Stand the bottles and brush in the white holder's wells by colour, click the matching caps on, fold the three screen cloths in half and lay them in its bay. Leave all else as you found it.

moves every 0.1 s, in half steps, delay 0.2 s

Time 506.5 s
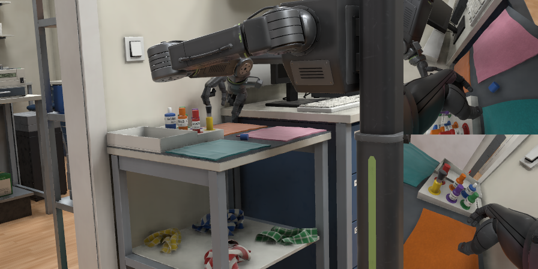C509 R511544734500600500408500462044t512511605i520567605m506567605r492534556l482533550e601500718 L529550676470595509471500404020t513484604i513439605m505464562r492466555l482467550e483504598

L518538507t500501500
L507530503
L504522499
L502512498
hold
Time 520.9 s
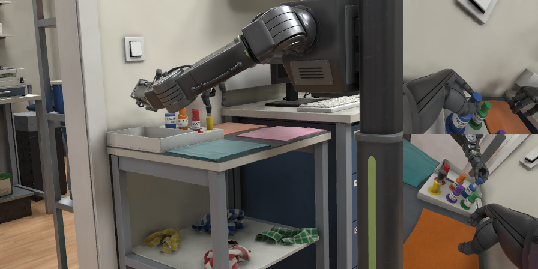C509 R511544734500600500408500462044t512511605i520567605m506567605r492534556l482533550e601500718 L469538703568535565570498428009t513478604i513450605m505462554r492465548l482466544e485520588

L502506498
L502506498
L502506498
L502506498
L502506498
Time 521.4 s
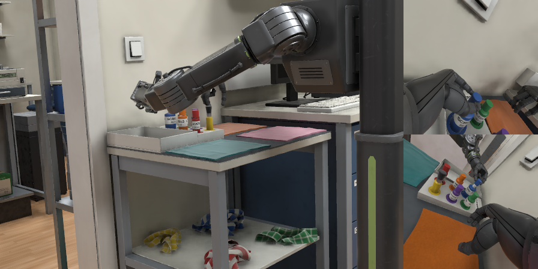C509 R511544734500600500408500462044t512511605i520567605m506567605r492534556l482533550e601500718 L469540703568535565570498428009t513478604i513450605m505462554r492465548l482466544e486521589

L502506498
L502506498
L502506498
L502506498
L502506498
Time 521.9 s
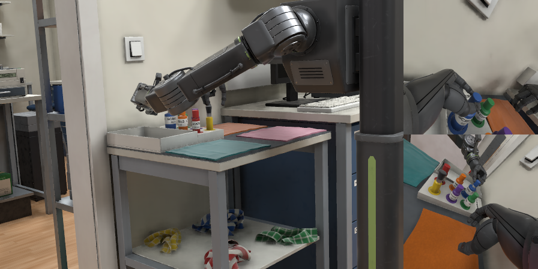C509 R511544734500600500408500462044t512511605i520567605m506567605r492534556l482533550e601500718 L469542703568534565570498428009t513478604i513450605m505462554r492465548l482466544e486522589

L502506498
L504506499
L504506499
L502506500
L502504498
